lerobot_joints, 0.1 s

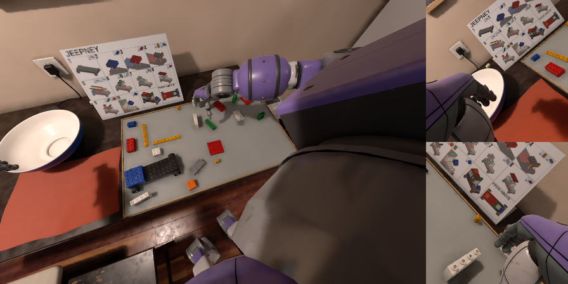R joints 58 67 -61 112 31 -55 61, 477 -296 96, 0 0 -100, 100 -8 0, 80, tips 15 -1 124, 23 94 125, 6 94 125, -10 40 66. L joints 99 74 -84 102 86 -46 -2, 515 309 222, 0 0 -100, -87 50 0, 96, tips 15 12 123, 21 -106 124, 4 -106 125, -13 -107 122. Torso joints 461. Base. Head -41 61. Camera 122 -43 580, 37 -32 -87, -66 -75 0
{"right_j1.pos": 57.8, "right_j2.pos": 67.2, "right_j3.pos": -60.7, "right_j4.pos": 112.2, "right_j5.pos": 30.7, "right_j6.pos": -54.8, "right_j7.pos": 61.4, "right_grip.pos": 83, "right_thumb_x.pos": 15.3, "right_thumb_y.pos": -0.7, "right_thumb_z.pos": 124.1, "right_index_x.pos": 23.4, "right_index_y.pos": 94.1, "right_index_z.pos": 125.2, "right_middle_x.pos": 5.8, "right_middle_y.pos": 93.7, "right_middle_z.pos": 124.8, "right_ring_x.pos": -10.2, "right_ring_y.pos": 40.5, "right_ring_z.pos": 65.6, "left_j1.pos": 98.6, "left_j2.pos": 73.8, "left_j3.pos": -84.5, "left_j4.pos": 102.0, "left_j5.pos": 85.9, "left_j6.pos": -46.3, "left_j7.pos": -2.2, "left_grip.pos": 100, "left_thumb_x.pos": 15.1, "left_thumb_y.pos": 12.0, "left_thumb_z.pos": 123.1, "left_index_x.pos": 21.1, "left_index_y.pos": -105.7, "left_index_z.pos": 124.2, "left_middle_x.pos": 4.0, "left_middle_y.pos": -106.2, "left_middle_z.pos": 125.3, "left_ring_x.pos": -12.5, "left_ring_y.pos": -106.9, "left_ring_z.pos": 121.6, "t1.pos": 461.3, "forward.pos": 0.0, "left.pos": 0.0, "turn_left.pos": 0.0, "pan.pos": -41.0, "tilt.pos": 61.0}

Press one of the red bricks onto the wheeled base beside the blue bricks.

{"right_j1.pos": 57.5, "right_j2.pos": 71.1, "right_j3.pos": -60.5, "right_j4.pos": 105.1, "right_j5.pos": 37.5, "right_j6.pos": -44.9, "right_j7.pos": 52.9, "right_grip.pos": 83, "right_thumb_x.pos": 15.4, "right_thumb_y.pos": -0.9, "right_thumb_z.pos": 124.1, "right_index_x.pos": 23.4, "right_index_y.pos": 94.3, "right_index_z.pos": 125.2, "right_middle_x.pos": 5.8, "right_middle_y.pos": 93.9, "right_middle_z.pos": 124.8, "right_ring_x.pos": -10.2, "right_ring_y.pos": 40.5, "right_ring_z.pos": 65.7, "left_j1.pos": 98.6, "left_j2.pos": 73.7, "left_j3.pos": -84.5, "left_j4.pos": 102.0, "left_j5.pos": 85.9, "left_j6.pos": -46.4, "left_j7.pos": -2.2, "left_grip.pos": 100, "left_thumb_x.pos": 15.1, "left_thumb_y.pos": 12.0, "left_thumb_z.pos": 123.1, "left_index_x.pos": 21.1, "left_index_y.pos": -105.7, "left_index_z.pos": 124.2, "left_middle_x.pos": 4.0, "left_middle_y.pos": -106.2, "left_middle_z.pos": 125.3, "left_ring_x.pos": -12.5, "left_ring_y.pos": -106.9, "left_ring_z.pos": 121.6, "t1.pos": 461.2, "forward.pos": 0.1, "left.pos": 0.0, "turn_left.pos": 0.0, "pan.pos": -41.0, "tilt.pos": 61.0}
